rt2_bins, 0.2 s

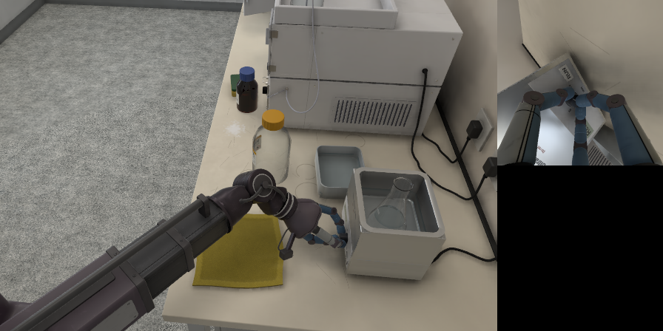R 617 449 41, 79 -2 -62, -31 85 -43, 11, tips 0 -19 145, 1 1 136, -17 11 145. Camera 466 -85 804, -7 70 -71, 100 10 0

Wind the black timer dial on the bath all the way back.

0 128 127 128 76 139 130 255 128 128 128 128 128 128 128 128 128
